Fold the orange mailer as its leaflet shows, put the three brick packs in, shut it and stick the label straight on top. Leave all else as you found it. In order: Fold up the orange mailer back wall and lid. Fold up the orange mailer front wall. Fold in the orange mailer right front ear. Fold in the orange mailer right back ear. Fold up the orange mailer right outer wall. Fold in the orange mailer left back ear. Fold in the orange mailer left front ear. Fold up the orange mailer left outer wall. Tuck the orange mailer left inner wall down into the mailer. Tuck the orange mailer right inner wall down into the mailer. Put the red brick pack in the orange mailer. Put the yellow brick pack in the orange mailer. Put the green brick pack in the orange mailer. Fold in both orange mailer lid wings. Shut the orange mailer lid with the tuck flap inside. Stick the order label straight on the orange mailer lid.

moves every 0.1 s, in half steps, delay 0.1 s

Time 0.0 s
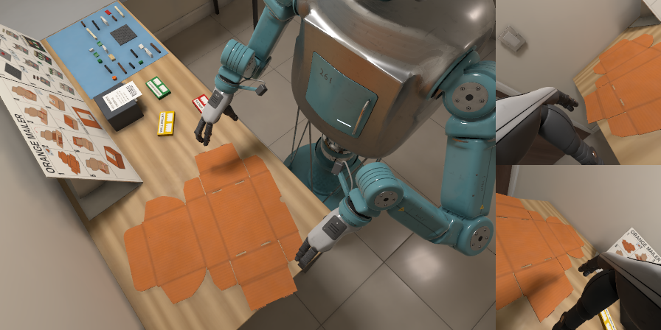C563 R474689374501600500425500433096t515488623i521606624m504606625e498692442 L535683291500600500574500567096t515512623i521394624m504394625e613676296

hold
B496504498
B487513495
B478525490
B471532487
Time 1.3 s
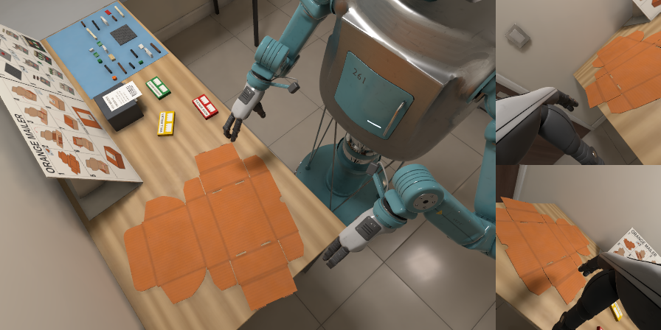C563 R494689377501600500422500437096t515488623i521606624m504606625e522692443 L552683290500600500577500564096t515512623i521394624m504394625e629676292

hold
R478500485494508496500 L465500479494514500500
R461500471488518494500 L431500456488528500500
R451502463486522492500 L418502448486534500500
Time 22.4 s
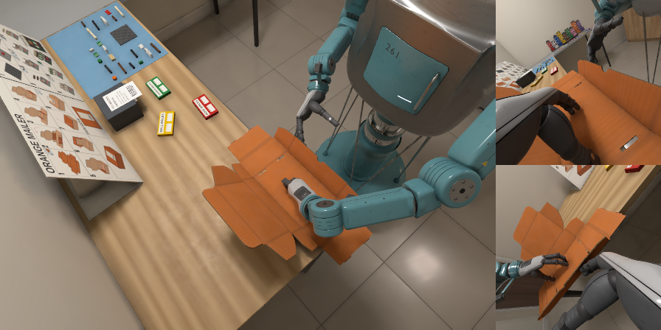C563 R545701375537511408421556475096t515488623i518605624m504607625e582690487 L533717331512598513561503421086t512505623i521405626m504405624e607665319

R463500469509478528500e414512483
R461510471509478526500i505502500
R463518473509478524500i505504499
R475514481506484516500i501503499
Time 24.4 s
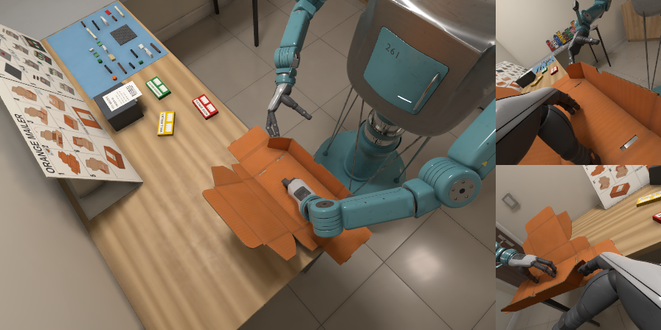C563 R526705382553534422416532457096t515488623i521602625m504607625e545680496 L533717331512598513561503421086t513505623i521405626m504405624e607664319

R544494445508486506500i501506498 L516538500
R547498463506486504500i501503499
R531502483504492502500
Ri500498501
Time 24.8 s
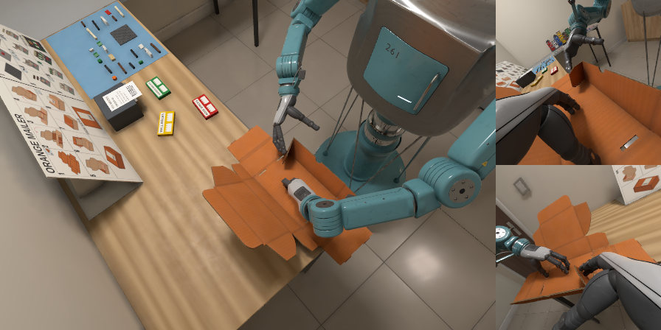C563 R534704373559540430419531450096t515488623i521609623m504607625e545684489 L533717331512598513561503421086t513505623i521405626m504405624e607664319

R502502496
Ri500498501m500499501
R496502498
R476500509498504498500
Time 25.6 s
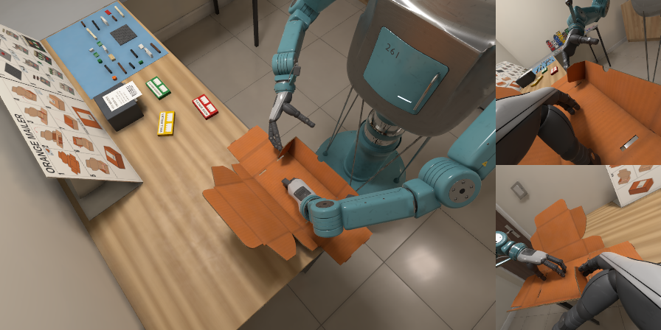C563 R527702377557538427418532453096t515488623i521606624m504606626e543681493 L533717331512598513561503421086t513505623i521405626m504405624e607664319

R435490528502502498500
R424494508506494500500
R408496487512490502500
R401498469516486504500
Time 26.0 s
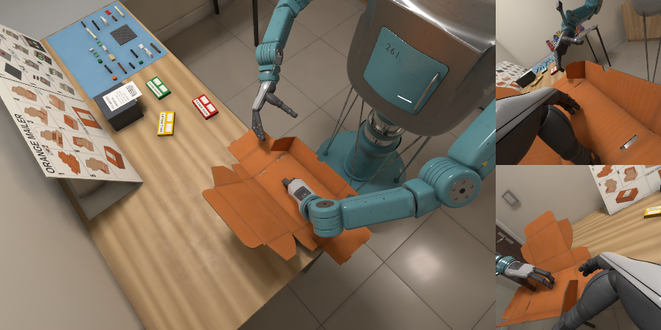C563 R514700383556538426417533454096t515488623i521606624m504606626e534672498 L533717331512598513561503421086t512505623i521405626m504405624e607664319

R405498457514486504500
R419502452508484502500
R433510452500482500500
R439524452494482498500
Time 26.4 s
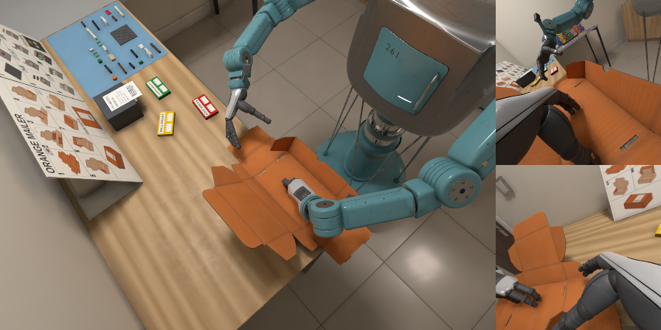C563 R493699375564545437423535447096t515488623i521606624m504606626e519671477 L533717331512598513561503421086t512505623i521405626m504405624e607664319

R445534454490482498500
R461540463490482498500
R479540471492486498500
R507538466496492498500
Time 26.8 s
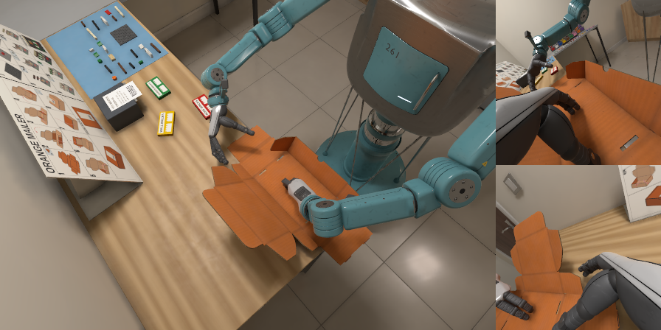C563 R484705367573538444433532434096t515488623i521606624m504606626e517672458 L533717331512598513561503421086t512505623i521405626m504405624e607664319

R529530463
R542500487506502500500
R547470519512506498500
R555460532516508498500
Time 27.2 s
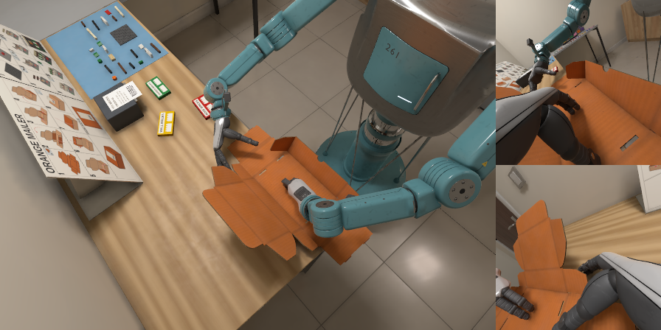C563 R491707363574538445434534433096t515488623i521607624m504606626e519674462 L533717331512598513561503421086t513505623i521405626m504405624e607664319

R563464520518506497500
R566472494520506497500i500498501
R563478470520508495500
R549484453516508494500
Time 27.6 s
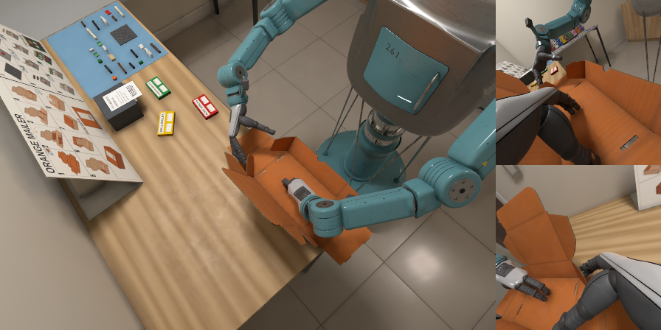C563 R504700365572545447431543443096t515488623i521607624m504606626e518672470 L533717331512598513561503421086t512505623i521405626m504405624e607664319

R534490447514506496500i500498501
R522500445514506498500
R516506448512506498500i500498501
R507506466
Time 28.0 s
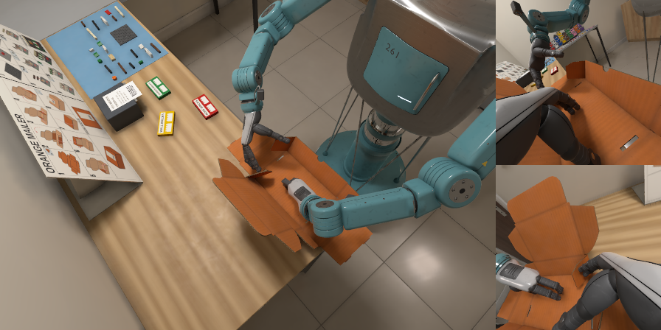C563 R511699355570549448428550452096t515488623i521605625m504606626e517673460 L533717331512598513561503421086t512505623i521405626m504405624e607664319

R500504486502500498500
hold
Ri500501500
hold
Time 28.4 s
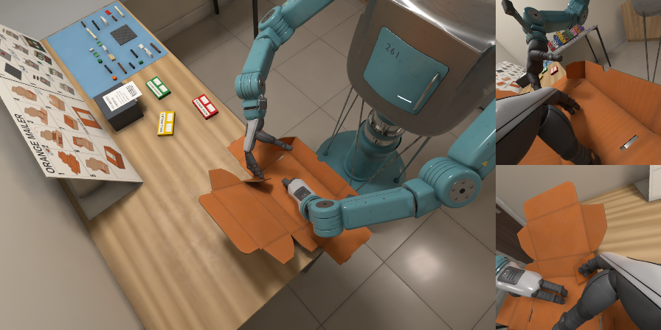C563 R512699352570550449429552453096t515488623i521604625m504606626e517673458 L533717331512598513561503421086t512505623i521405626m504405624e607664319

hold
R500504496i501502499
hold
hold
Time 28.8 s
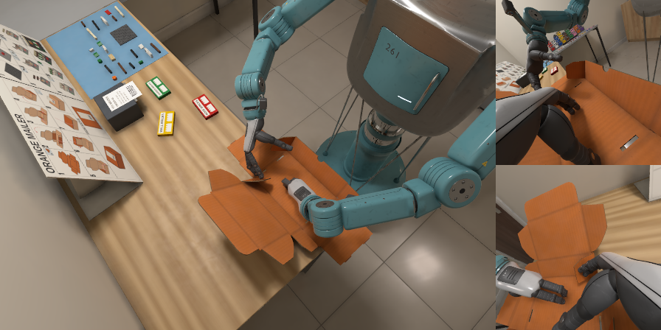C563 R512699352570550449429552453096t515488623i521604625m504606626e517673458 L533717331512598513561503421086t512505623i521405626m504405624e607664319

Ri500504499
Ri500505498
Ri500505498
hold
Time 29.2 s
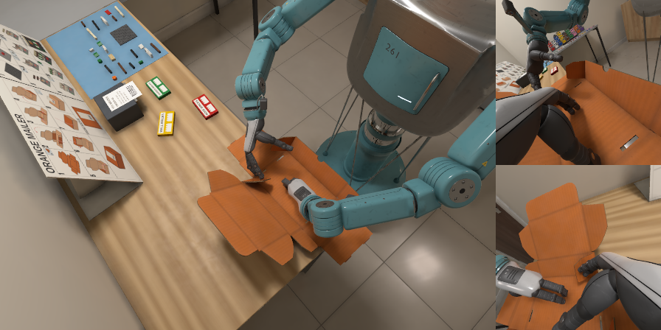C563 R512699352570550449429552453096t515488623i521605624m504606626e517673458 L533717331512598513561503421086t512505623i521405626m504405624e607664319

Ri500502499
hold
R496502500i500501500
R487498526494498502500
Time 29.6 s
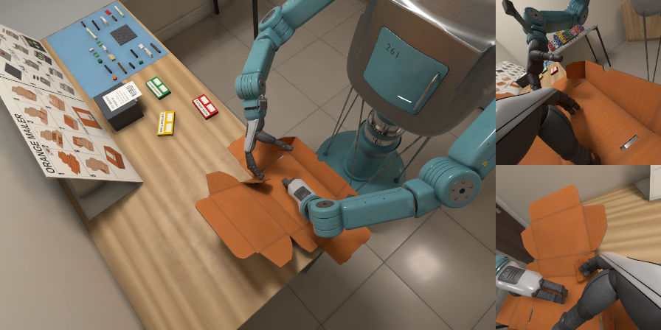C563 R512699352570550449429552453096t515488623i522607623m504606626e517673458 L533717331512598513561503421086t512505623i521405626m504405624e607664319

R476494555488496502500i500499500
R464490573486494502500
R456488575484492502500i500498501
R464492573482496503500
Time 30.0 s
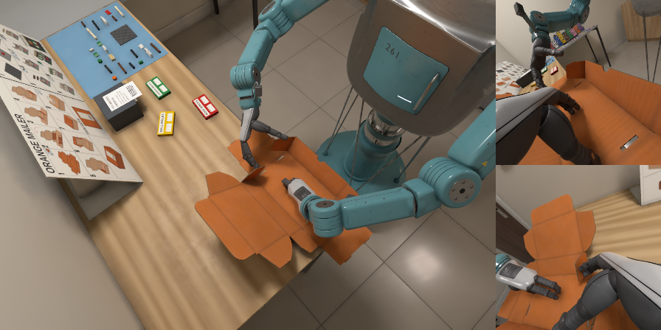C563 R508698363571547447429548448096t515488623i522607623m504606626e518672469 L533717331512598513561503421086t512505623i521405626m504405624e607664319

R480502571480502505500
R506516570478508505500
R528528571476512507500
R542538571474514507500
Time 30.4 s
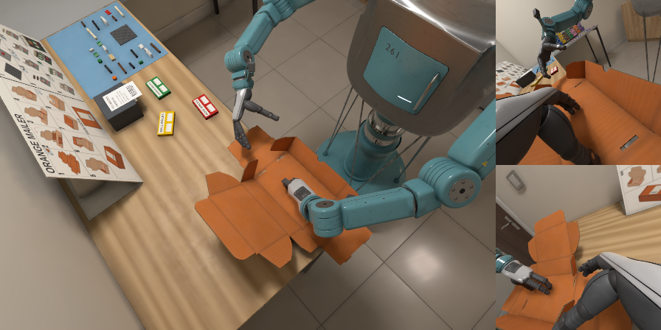C563 R504697378568541440427536442096t515488623i522606624m504606626e523670486 L533717331512598513561503421086t512505623i521405626m504405624e607664319

R546542571474514505500
R548550573474512503500
R548556577472508501500
R544562575472508501500
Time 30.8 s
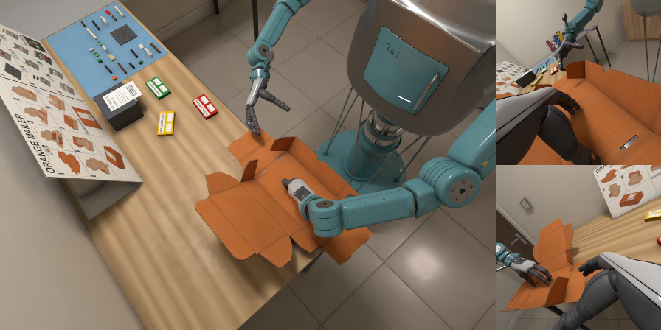C563 R514707396559529425419520444096t515488623i522606624m504606626e549675505 L533717331512598513561503421086t512505623i521405626m504405624e607664319

R538564563470508503500
R527566539470506503500
R514564512472506503500
R504562490472506505500
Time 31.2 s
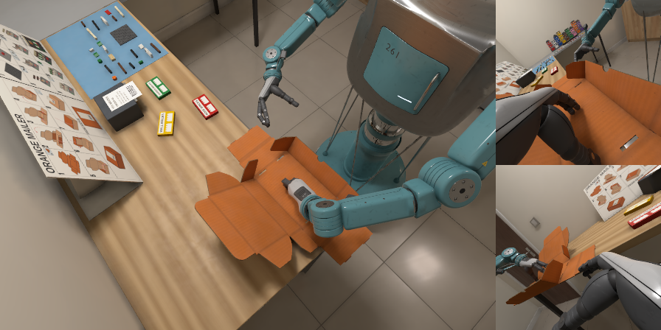C563 R521719408554512417416506447096t515488623i522606624m504606626e570686496 L533717331512598513561503421086t512505623i521405626m504405624e607664319

R501558476472506505500
R481540461476506503500
R461518453484506502500
R467494463494504504500
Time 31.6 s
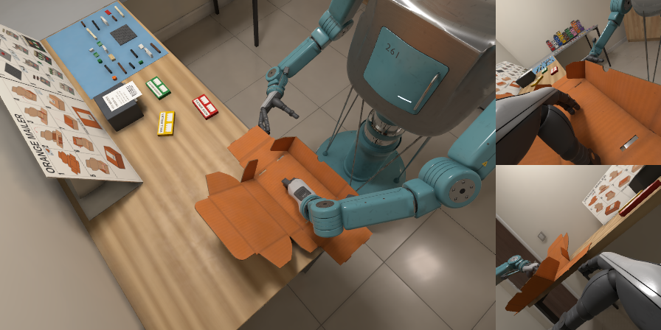C563 R519728402549497413413493451096t515488623i522606624m504606626e567694478 L533717331512598513561503421086t512505623i521405626m504405624e607664319

R487472480504502504500
R501448482512500506500
R511432474516496508500e512482554
R523430455518496511500e502480552
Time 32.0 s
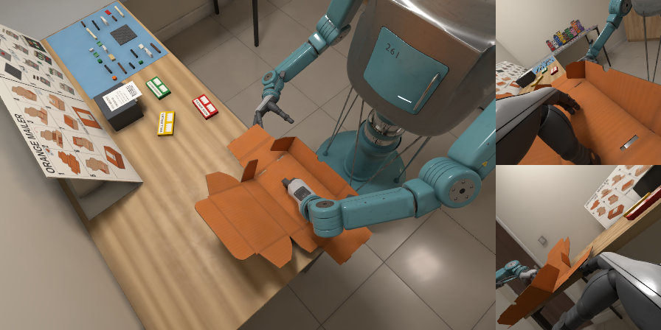C563 R516723398548500412413491452096t515488623i521606624m504606626e568693481 L533717331512598513561503421086t512505623i521405626m504405624e607664319

R534440433522496511500e491482542
R540456425522498511500e479486527
R542470427520498513500
R540486437520498513500
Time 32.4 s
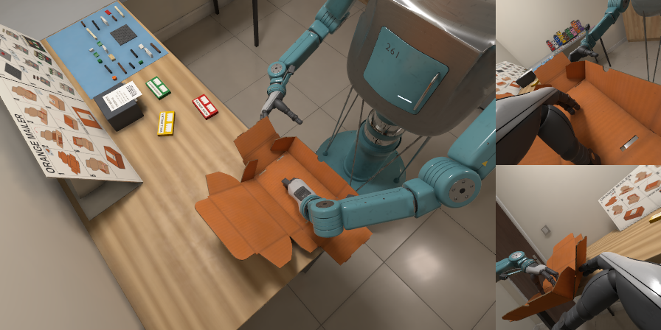C563 R523711386550517415415492449096t515488623i521606624m504606626e567689490 L533717331512598513561503421086t512505623i521405626m504405624e607664319

R534498449518500511500
R521502471510500506500
hold
hold
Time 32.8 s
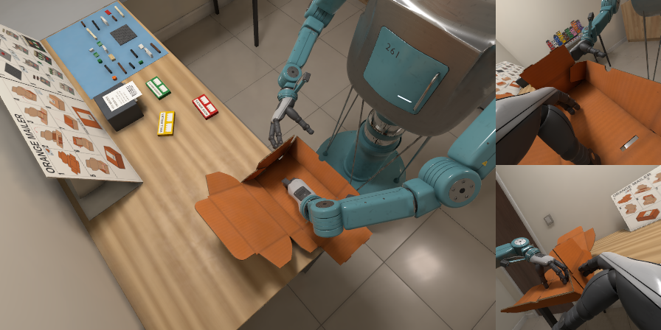C563 R530709377547530417415491448096t515488623i522606624m504606626e557686493 L533717331512598513561503421086t513505623i521405626m504405624e607664319

Rm501500500
R496502496
R476492505502496500500i499499500
R447478518504496502500
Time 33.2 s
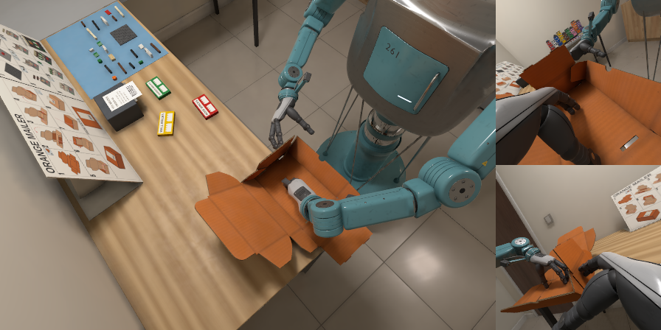C563 R529709377548531418415492448096t515488623i521606624m504607625e557686493 L533717331512598513561503421086t512505623i521405626m504405624e607664319

R423472534506498502500
R411472541508498504500
R415468539510498506500i501501500
R427462532512496510500
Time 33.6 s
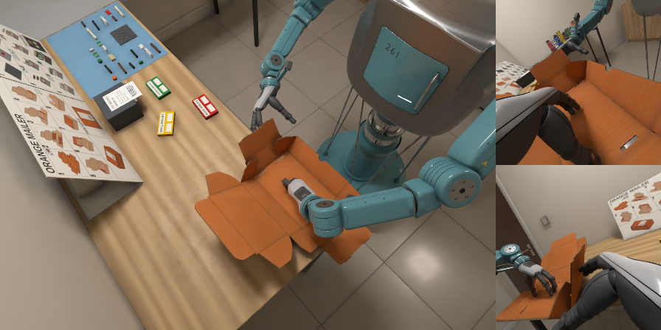C563 R513703385548536420416491446096t515488623i520605624m504607625e548681497 L533717331512598513561503421086t512505623i521405626m504405624e607664319

R441452520514492516500
R454444513515490520500e433440520
R472450503517490523500
R492464494517488523500
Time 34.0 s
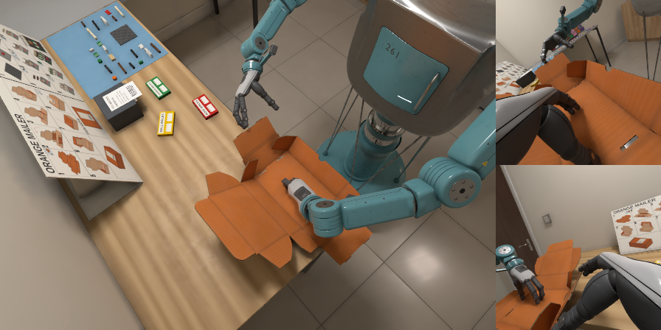C563 R502692389547550427421487440096t515488623i521606624m504607625e535670501 L533717331512598513561503421086t512505623i521405626m504405624e607664319

R511474480517488523500
R523480471517488523500
R531484465517488523500
R535490461517488523500
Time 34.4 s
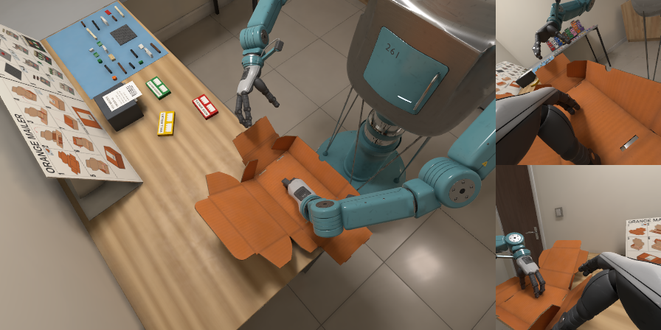C563 R505687386543566439429482431096t515488623i521606624m504607625e527663501 L533717331512598513561503421086t512505623i521405626m504405624e607664319

R543498459517488523500
R549506457515488522500
R559514456515488522500
R567520456517488523500
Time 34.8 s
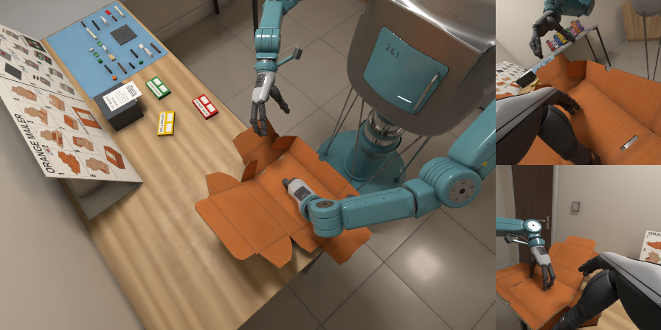C563 R517688377534581453440480422096t515488623i521606624m504607625e524670489 L533717331512598513561503421086t512505623i521405626m504405624e607664319

R569526456517488525500
R565530460517488525500
R555534466517490523500
R541536471515490522500
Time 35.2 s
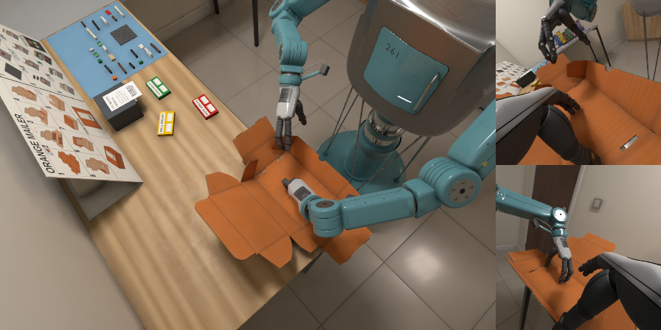C563 R529693370524590464449480416096t515488623i521606624m504607625e526677479 L533717331512598513561503421086t512505623i521405626m504405624e607664319

R525540479505496524500
R512546486495502524500
R506554492489506524500
R502558492487508524500
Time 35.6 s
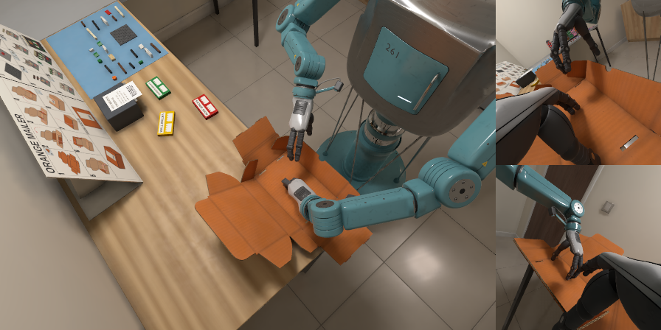C563 R534702367508594466454473415096t515488623i521606624m504607625e532683473 L533717331512598513561503421086t512505623i521405626m504405624e607664319

R500564488487508520500
R496568486492506514500
R490552484502502504500
R485526482514500496500
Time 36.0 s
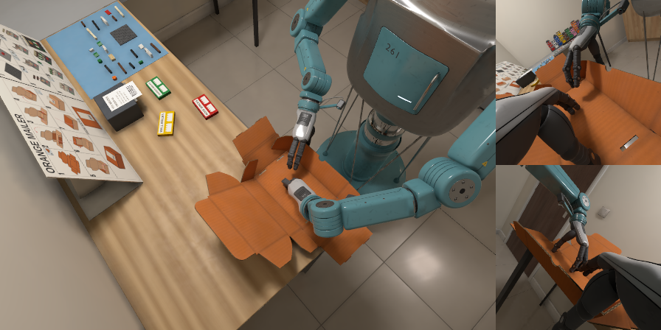C563 R534716365495591460455462419096t515488623i521606624m504607625e544688477 L533717331512598513561503421086t512505623i521405626m504405624e607664319

R481506481522500489500
R482498483524500485500
R484494486526500485500
R488494486528500485500
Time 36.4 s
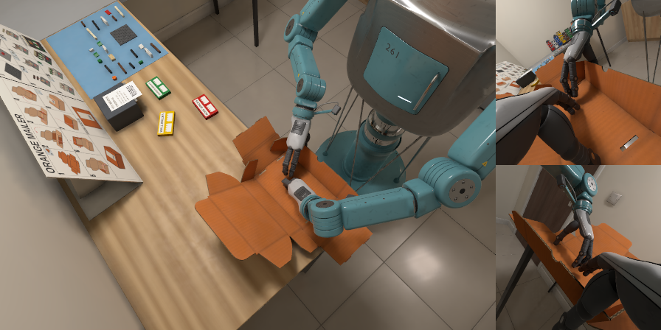C563 R530717362502597474452478415096t515488623i521606624m504607625e538688469 L533717331512598513561503421086t512505623i521405626m504405624e607664319

R490492488528500485500e464482447
R492494490528500485500
R492496492529500483500
R494502492527500483500
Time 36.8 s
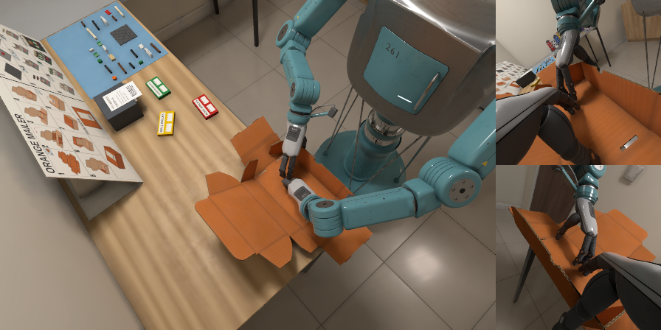C563 R529715361513599495451502413096t515487623i521606624m504607625e531684457 L533717331512598513561503421086t512505623i521405626m504405624e607664319

R498516500518500491500
R504530510508500496500
R506536512
Rt500501500
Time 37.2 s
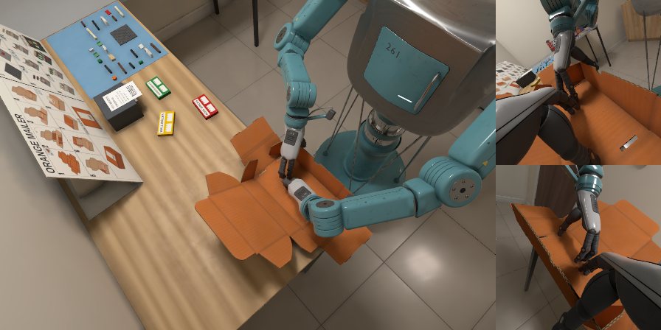C563 R530716362517599502451510413096t515487623i521606624m505609624e529683452 L533717331512598513561503421086t512505623i521405626m503405624e607664319

Rm499496502
R502530506m499496503
Rm499495503
hold
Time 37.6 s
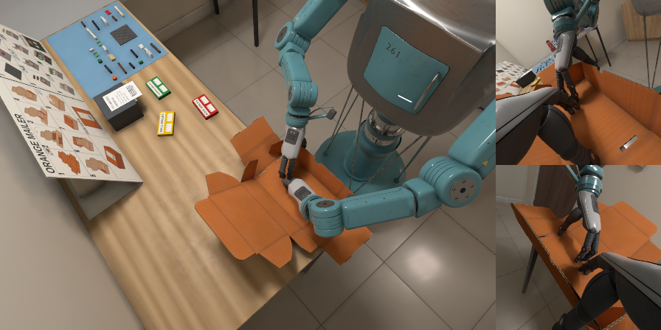C563 R530716362516599501451508413096t516488623i521606624m505609623e530683453 L533717331512598513561503421086t512505623i521405626m503405624e607664319

Rt499500500m498494504
Rm498493504
Rm498493504
Rm498492504
hold
Rt500501500m498492503
Rm499492503
Rt500501500m499491502
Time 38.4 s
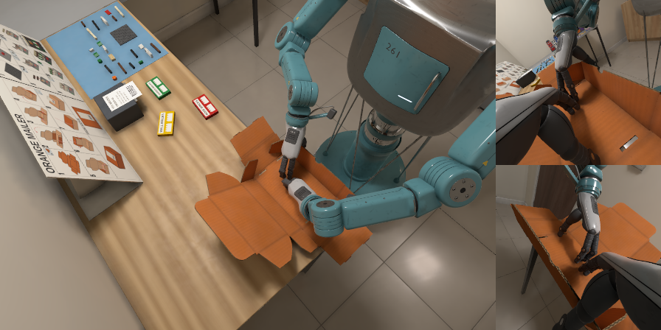C563 R530716362515599500451507413096t515488623i521606624m504608625e530683454 L533717331512598513561503421086t512505623i521405626m503405624e607664319

Rt500501500
Rt500502500
Rm498490503
Rt500502500
Rt500503501
Rm498489503
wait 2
Rt500501500m499488503
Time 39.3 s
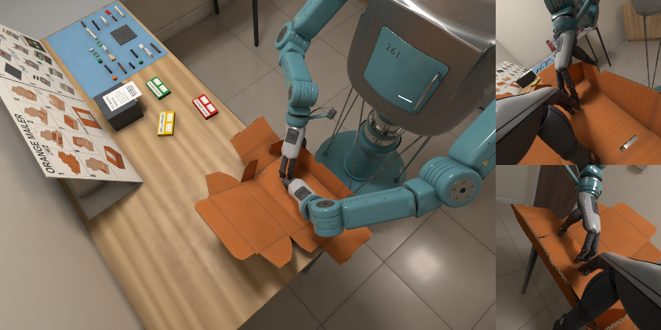C563 R530716361515599500452508413096t516492623i521606624m504608625e530683454 L533717331512598513561503421086t512505623i521405626m504405624e607664319

hold
hold
Rm499487503
hold
hold
Rm499487503
Rm499486503
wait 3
Rm498485503
hold
L514528500
L514492498t503497501i500499500m501498501
Rm499485503 L512456500506498498500t504500501i500498500m501498501
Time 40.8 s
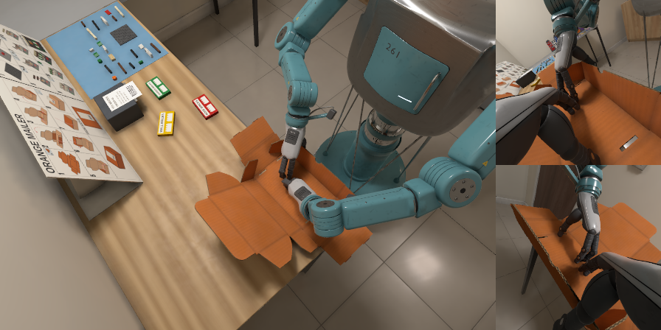C563 R530716361515599500452507413096t516492623i521606624m504607625e530683454 L533717331512598513561503421085t512505623i521405626m503404624e607664319

L504434500500490504500t502502500i500497500m501498500
L504442500492482504500m500498500
L508456496488474506500t500501500
L510460492486472508500
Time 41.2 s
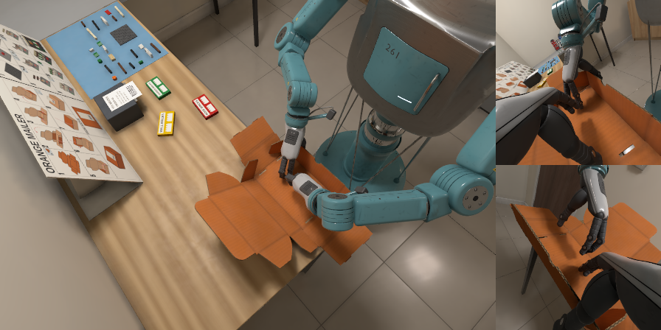C563 R529716361516599500452508413096t516492623i521606624m504606625e530683453 L535707331510599512566502425088t515505624i521401625m504402625e613665315

L514464490486470508500
L516468488484470508500
L518472485484470508500
L519474483484470508500
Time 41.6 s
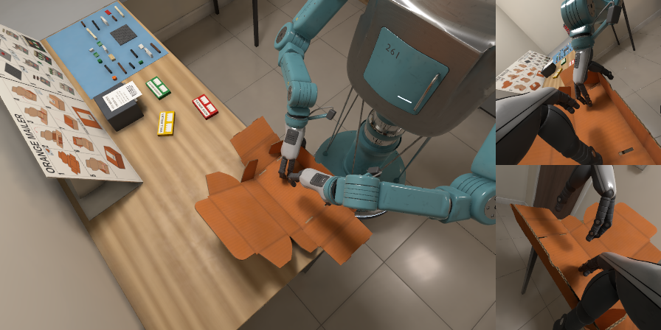C563 R529716361516599500452508413096t516492623i521606624m504606625e530683453 L538698329503600502581499442089t515505624i521401625m504401625e623667310

L521478483482470507500
Rm498486504 L521484483482470507500
L521488483484470508500
Rt501501500 L519490483484472508500
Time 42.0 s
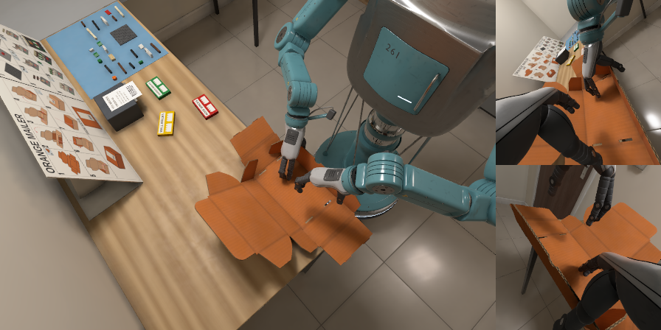C563 R529716361516599500452508413096t516492623i521606624m504606625e530683454 L542693325498599488592498462089t515505624i521401625m504401625e631667307

Rm499486503 L517494482484472508500
L515498482490472506500
L515500478506474504500
Rm499487502 L515502476520476503500
